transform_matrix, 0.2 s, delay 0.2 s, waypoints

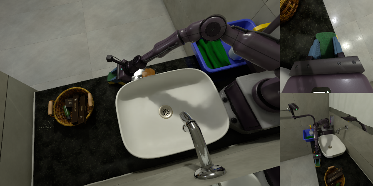R 558 -311 834, 72 -16 -68, -21 -98 0, 36. Camera 491 63 1497, -5 -35 -93, -97 24 -4
matrix: 0.660 -0.215 0.720 0.558 -0.143 -0.977 -0.160 -0.311 0.738 0.002 -0.675 0.834; gripper: 0.036

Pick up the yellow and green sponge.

matrix: 0.662 -0.213 0.718 0.558 -0.147 -0.977 -0.155 -0.311 0.735 -0.003 -0.678 0.845; gripper: 0.037
